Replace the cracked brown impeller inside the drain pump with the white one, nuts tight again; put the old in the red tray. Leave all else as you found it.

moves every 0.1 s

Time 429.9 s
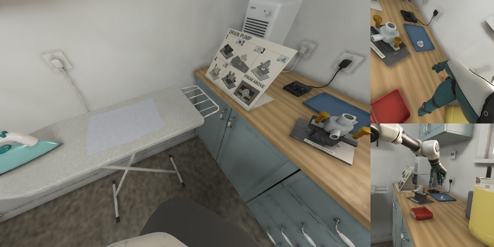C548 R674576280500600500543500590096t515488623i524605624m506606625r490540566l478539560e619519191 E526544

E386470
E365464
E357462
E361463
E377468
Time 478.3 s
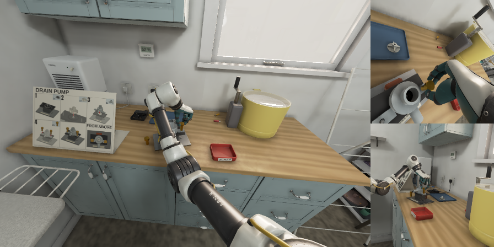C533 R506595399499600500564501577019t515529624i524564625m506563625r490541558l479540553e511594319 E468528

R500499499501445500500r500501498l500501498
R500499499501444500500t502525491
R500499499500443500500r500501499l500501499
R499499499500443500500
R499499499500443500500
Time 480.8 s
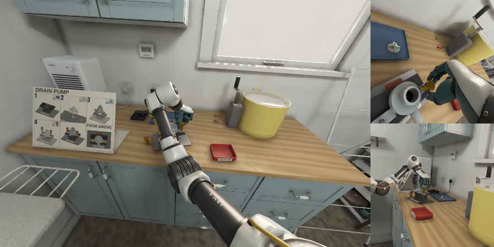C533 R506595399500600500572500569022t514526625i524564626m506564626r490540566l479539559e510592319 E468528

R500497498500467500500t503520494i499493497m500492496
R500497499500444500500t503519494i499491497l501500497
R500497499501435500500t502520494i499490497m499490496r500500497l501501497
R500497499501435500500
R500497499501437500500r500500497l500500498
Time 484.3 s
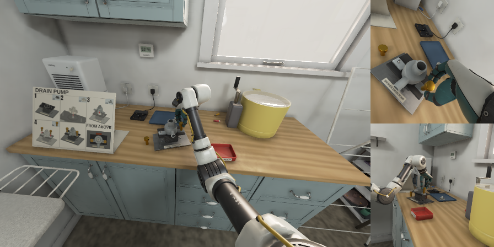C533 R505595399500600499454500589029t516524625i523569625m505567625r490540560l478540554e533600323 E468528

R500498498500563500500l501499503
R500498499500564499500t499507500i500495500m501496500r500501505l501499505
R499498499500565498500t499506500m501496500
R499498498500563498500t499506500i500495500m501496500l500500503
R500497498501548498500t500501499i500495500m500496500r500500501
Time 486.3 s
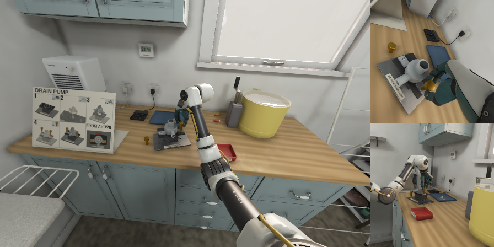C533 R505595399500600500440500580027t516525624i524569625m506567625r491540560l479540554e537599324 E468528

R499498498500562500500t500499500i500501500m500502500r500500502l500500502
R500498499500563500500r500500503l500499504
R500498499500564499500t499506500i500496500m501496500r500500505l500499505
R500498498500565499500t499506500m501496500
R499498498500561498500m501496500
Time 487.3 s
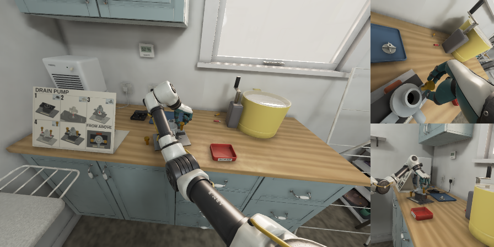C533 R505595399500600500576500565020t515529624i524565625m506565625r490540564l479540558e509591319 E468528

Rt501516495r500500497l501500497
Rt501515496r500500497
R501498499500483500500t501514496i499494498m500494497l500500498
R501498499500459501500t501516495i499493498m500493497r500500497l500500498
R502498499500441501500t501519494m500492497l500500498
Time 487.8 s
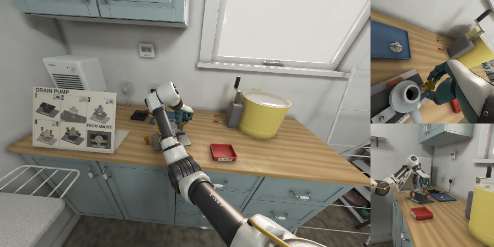C533 R506595399500600499558501581020t515529624i524564625m506564625r490540560l479539555e512595319 E468528

R501498499501434500500t501520494i499492498r500501497l500501498
R501498499501434500500l500501498
R500498499501436500500t500520494
R500498499501439500500r499501499l500501498
R500498499501439500500
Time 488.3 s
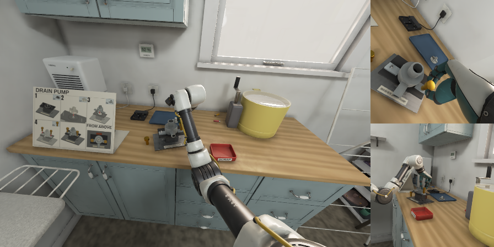C533 R505595399500600500457501590020t515529624i524564625m506564625r490541557l479541552e533601323 E468528

R500498499500445501500t499512497i499495499m500495498r500501499
R500497499500460501500t500502500i500499500m500499500r501500500l500499501
R500498499500484501500t500498500i500502500m500502500r501499501
R500498499500519500500t500496500i500503500m500504500r500499501
R500498498500546500500t499496500i500504500m500504500
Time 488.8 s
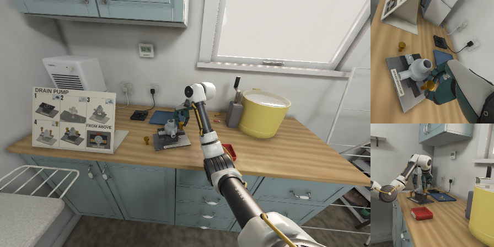C533 R506595399500600500423501563024t516527625i525567626m506566625r491541558l478540552e540596326 E468528

R498498497501559500500
R498498498501561500500r500500502l501500502
R499498498500562500500i499501500r500500504l501499504
R499498499500563500500t500507500i499494500m500496500r500500508l501499507
R499498498500564499500m500495500
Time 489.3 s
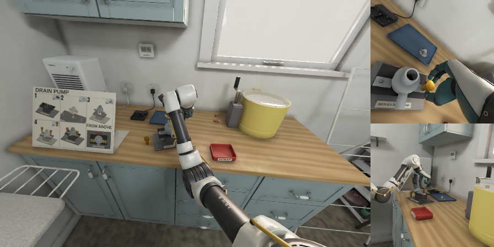C533 R506595399499600500513501599028t515525625i524569626m506568625r491540562l479539556e520600319 E468528

R499498498500563499500i500494500
R499497498500549498500t501503499i500498500l500500501
R499497499500530499500t502510497i499495498m500498499r499500500
R500498499500494499500t503517495i499492498m500494498r499500497l500500498
R500498499500460500500t504523493i498490497m500492497
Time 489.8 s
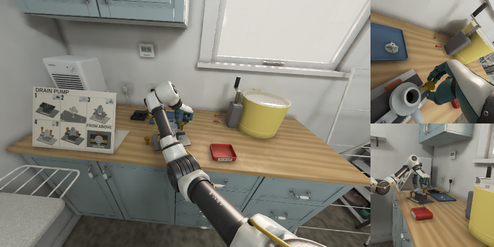C533 R506595399500600500569501573021t514528625i524564625m506564625r490541565l479539559e511593319 E468528

R500498499500439500500r500500497l501500497
R500497499501434500500i498489497m500493497r500500497l501501497
R500497499501435500500t502522493
R499497499501436500500i499489496r500500497l500500498
R499497499501437500500r500501497l500500498
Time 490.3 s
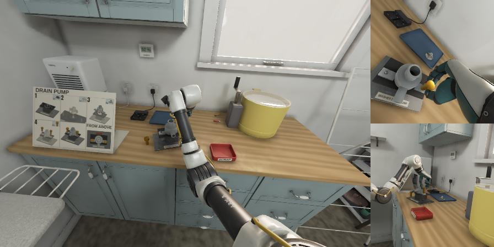C533 R506595399500600499483501599019t515529625i524564626m506563625r490541561l479540555e529601322 E468528

R499497498500439501500
R499497498500447501500t501511497i499494499m500497499r500500499
R499497498501462501500t500499500i499500500m500499500r500499502l500500501
R499497498501490501500t500497500i499502500m500502500
R499498497500526501500t500496500i499504500m500504500
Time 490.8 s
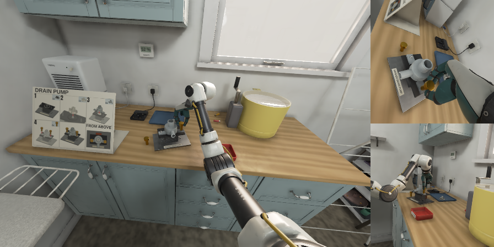C533 R505595399500600500417500556023t516527625i524566626m506564625r490540560l478540554e541595327 E468528

R499498497500551500500t500495500i500506500m500506500r500500502l501500502
R499498498500559500500t500497500m500505500r500500502l501499502
R499498499500561500500i500502500r500501503l501499503
R500498499500562500500i500499500r500500503
R500498498500563499500t500507500i500493500m500496501r500500503l500500503
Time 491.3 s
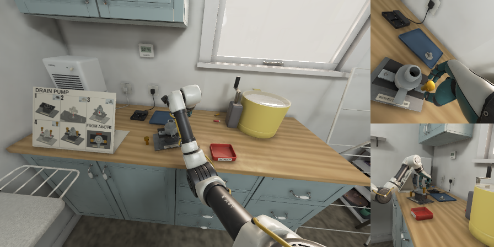C533 R506595399499600499496501600032t515523625i524571626m506570625r490541564l479539558e524601320 E468528

R500498498500565498500t500506500
R499497498500562498500t500506500i500493500m500495500
R499497498501547498500t500501499i500495499m500494499r500500501
Rt501509497i499495498m500496498r500500499l500500499
R500498499500486499500t502516495i498492497m500494497r500500497l500500497
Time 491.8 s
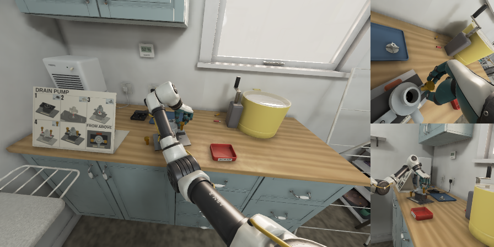C533 R506595399500600500572500570022t514527624i524563626m506564625r490540566l479539559e510592319 E468528

R500498498499455500500i499494498m500496498l501500497
R501497498500438500500r500500497
R501497499501435500500t501515496i499493498m500496498r500500497l501501497
R500497499501436500500t500517495i498491497m500494498
R500497499500438500500t500520494i498490497m500493497r500500497
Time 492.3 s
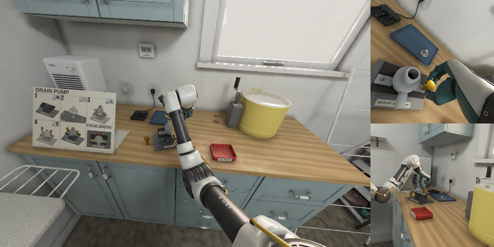C533 R506595399500600500489500599020t516528624i524564625m506564624r490540561l479540555e525601320 E468528

R500497499500439500500r500500497l500500498
R500497498500439501500t500518495m500494498
R500497498500450502500t500508498i499496499m500497499r500501500
R500497498500467502500t500499500i500501500m500501500r500500502l500500501
R500497498500499501500t500497500i500502500m500502500
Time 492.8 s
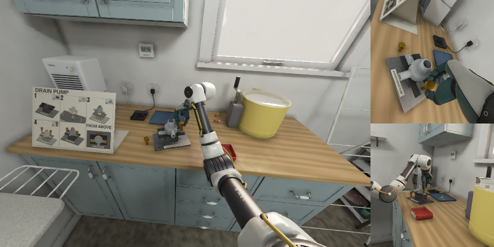C533 R505595399500600500417500556021t516528624i524565626m506565625r491541559l479540553e541595327 E468528

R499498498500532500500t500496500i500503500m500504500
R499498498500554500500
R499498498500561500500
R500498499500562500500t500499500i500502500m500501500r500500502l500500502
R499498499500562500500m500501500l501499503
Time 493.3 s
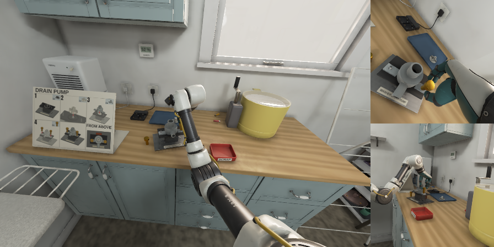C533 R506595399499600500479500598029t516525624i524568626m506569625r491540561l479540554e528602321 E468528

R499498499500563499500t499505500i500494499m500496500r499500505l500499505
R499498498499565499500i500494500
R499497498500559498500
R500497498500543498500t501499500i500501500m500496500r500500501
R500498499500516499500t502506499i499497499m500498500
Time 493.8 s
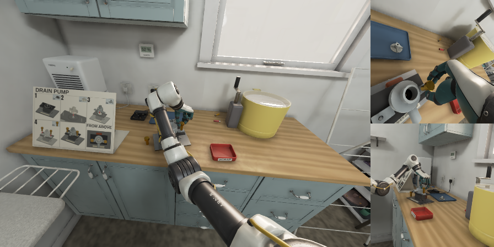C533 R506595399500600500569500572023t514527624i524565626m506565625r490540566l478539559e510592319 E468528

R500499499500479500500t503514497i499493498m500495498r500501498l501501498
R500499499500451500500t502517496i499492498m500495498r500500497
R500498498501437500500t501515496i499494498m500496498l501501497
R500498499501434500500t501517495i499492498m499494498r500500497
R500498499501436500500t501518494i498490497m499493497r500500497l501500498
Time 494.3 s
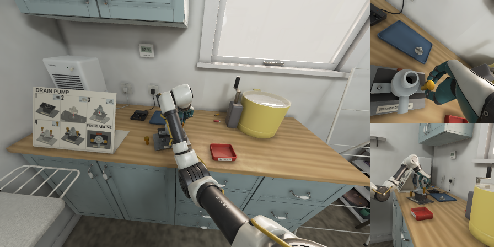C533 R506595399500600500505500600020t515529624i524564625m506564625r490540563l479540556e522601320 E468528

R500498499500439500500t501520494i498489497m500492497l500500498
R500498499500440500500m500492497r500500497l500500498
R500498499500441500500t500516496i499491498m500494498
R500498498500454501500t500506498i500497499m500498499r500501500l501500500
R500498498500472501500t500499500i500501500m500501500r500500502l501500501
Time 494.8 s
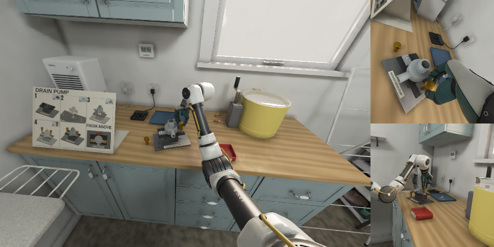C533 R505595399501600500421500561020t515529624i524564626m506564625r490540559l479540554e540596326 E468528

R500498498500506501500t500497500i500503500m500503500
R500498498500538500500t500496500i500504500m500504500l500500501
R499498498500557500500
R499498498500561500500
R499498499500562500500m500501500r500500502l500500502
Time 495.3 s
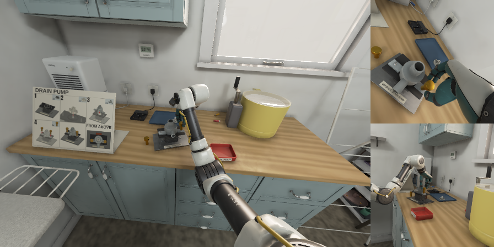C533 R505595399500600500464500593029t515525624i524569626m506568625r490540561l479540555e531601322 E468528

R499498499500562500500i499501500m500501500
R499498499500563499500t500505500i499494500m500496500r500500504l500499504
R500498498500565499500
R499497498500556498500
R499497498500540498500t500499500i500498500m500496500r500500501
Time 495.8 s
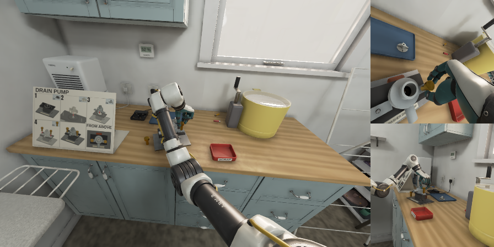C533 R506595399499600500561501579023t515527625i524565626m506565625r490540566l478539560e512594319 E468528

R500498499500522499500t501507498i500496498m500498499l500500499
R500498498500509500500t502515496i499492498m500495498r500500497l501500497
R500498498t503522494i499490497m500493497
Rm500493497l501501497
Rt502514496i499493498m500495498r500500497l501501497
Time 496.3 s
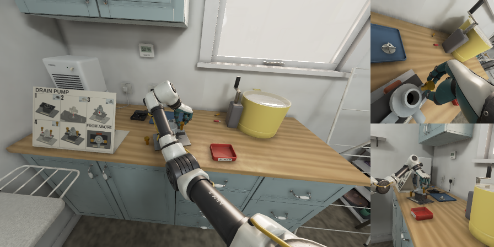C533 R506595399500600500576500565020t515528624i524563625m506564625r490540563l479539557e509591319 E468528

R500498499500496500500i498493498
R500498499500476500500r500500497l500500498
R500498499500452500500r500500497l500500498
R501498498501438500500
R501498499501435500500t501515496i499492498r500501497l500501498
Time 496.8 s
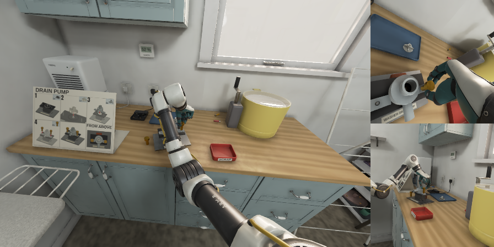C533 R506595399500600499543501590020t515528624i524564625m506563624r490540559l479540553e516598319 E468528

R500498499501436500500t501517495i499491497m500494498
R500498499500437500500t500520494i498489497m500493498
R500498498500439500500r499501499l500501499
R500498498500440500500t500519494i498490497
R500497498500449501500t500509498i499495499m500497499r500501500
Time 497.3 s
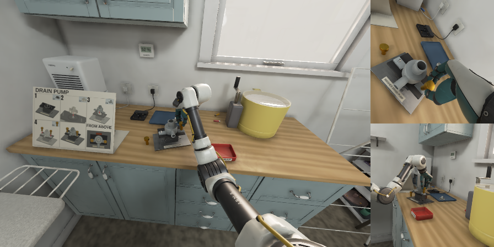C533 R505595399501600500435500576020t516529624i524564626m506563625r490541557l478541551e537599325 E468528

R500497498500465501500t500499500i501500500m500500499r501499500l500499501
R500498498499496501500t500497500i500502500m500502500
R499498498499530501500t500495500i500504500m500504500
R499498498500553501500
R499498498500560500500t500498500
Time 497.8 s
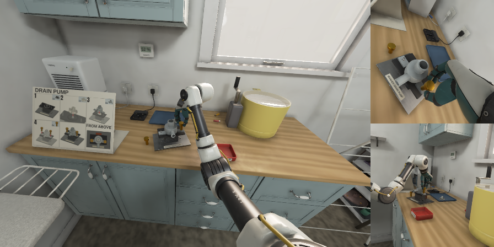C533 R505595399500600500441500580028t516524624i524568626m506567625r491540557l478540552e537599324 E468528

R500499498500561500500i500502499m500502500r499500503l501499502
R499499499500563499500t499500500r500499504l501498503
R499498499500564499500t499505500i500493499m500495500r499500509l501499507
R499497498499565499500i500496500m500495500
R500497498500561499500i500496500
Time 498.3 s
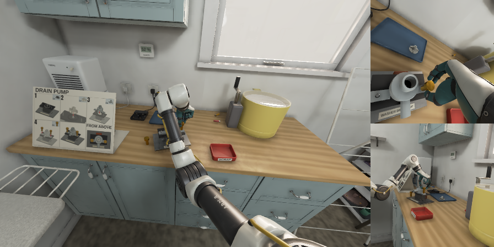C533 R506595399499600499540501591024t515526624i524565625m506565625r490540565l479539558e515598319 E468528

R499497498500544498500t500501500i500501500
R499498499500519499500t501508498i499497499m500497499r500500499l500500499
R500498499500483499500t502516496i499493498m500493497r500500497l500500497
R501499499500453500500t503520494i499491498m499491496
R501498498500437500500r500500497
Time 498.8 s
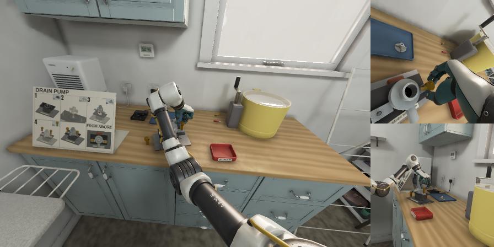C533 R506595399500600499549501587020t515528624i524564625m506563625r490540564l479539557e513596319 E468528

R500498499501434500500t501519494i499491498m499491497r500500497l501501498
R500498499501436500500l501501498
R500498499500438500500r500500497l501501498
R500498499500439500500i498491497r500501497l500500498
R500498498500441501500t499516495i498492497m500493497r500500498
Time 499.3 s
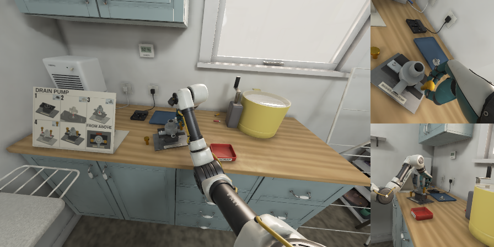C533 R505595399501600500448501586019t516529624i524564625m505563625r490540560l479540554e534600324 E468528

R500498498500452501500t500507498i499497499m500497499r500500501l501500500
R500498498500469501500t500499500i501501500m500501500l500500501
R500498498500502501500t500497500i501502500m500503500
R500498498499535500500t500496500i500504500m500504500l500500501
R499498498500556500500i500503500
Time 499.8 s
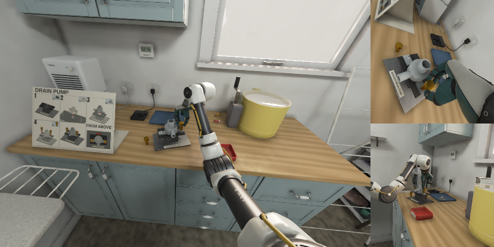C533 R506595399500600500428500569025t517526624i525567625m505566625r490540561l478540555e539597325 E468528

R499498498500561500500
R499499498500562500500t499499500i500501500m500502500r500500502l500500502
R499498499500563500500m501502500r500500503l500499503
R499498499500563499500t499504500i499496500m501496500r500500505l500499504
R500498499500565499500t499504500m501496500
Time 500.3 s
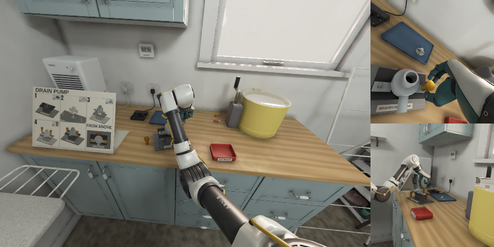C533 R506595399499600500523501597028t516525624i524569625m506568625r490540564l478539558e518600319 E468528

R499497498500558498500t499504500i499496500m500496500
R499497498500542498500t500499500i500496500m500496500
R500498498500513499500t501503500i500499500m500499500
R500498499500475500500t501510498i499496499m500495498r500500498l501500499
R500498498500448500500t502519495i499493498m500493497r500500497l501500497
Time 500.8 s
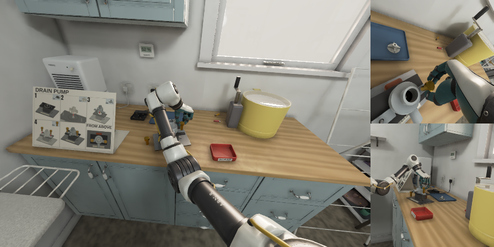C533 R506595399499600500563501578022t515527624i524564625m506564625r490540566l479539559e511594319 E468528

R500498498500436500500t501520494i499492497m500492496
R500498499501435500500t501520494i499490497m500491497r500500497
R500497499501436500500t500519494r500500497l501501498
R500497499500438500500m499491497l501501498
R499498499500439500500r500500497l500501498
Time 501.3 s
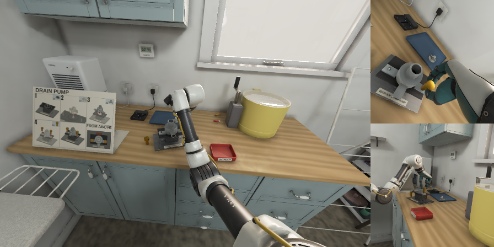C533 R506595399501600500462500593020t516529624i524564625m506563625r490540561l479540555e531601322 E468528

R500497498500442501500t500514496i499492498m499493497
R500497498500456501500t500505499i500498499m500498499r500500501l500499500
R500497498500476501500t500499500i500501500m501501500l500500501
R500498498500510501500t500497500i500503500m501503500
R500498498500540501500t500496500i500504500m501504500
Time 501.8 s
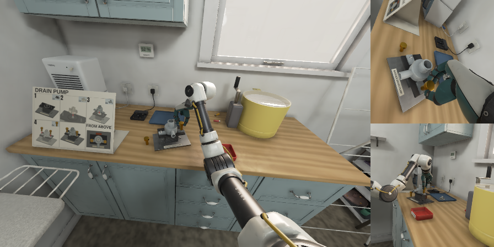C533 R505594399500600500417500555022t516527624i524566625m506565625r490540561l479540555e541596326 E468528

R499498498500557500500
R499498499500561500500
R499498499500562500500m500502500r500500502l500500502
R500498499500562500500t499502500i499499500m499499500r500500504l500499504
R500498498499564499500t499505500i499496500m499495500r500500504
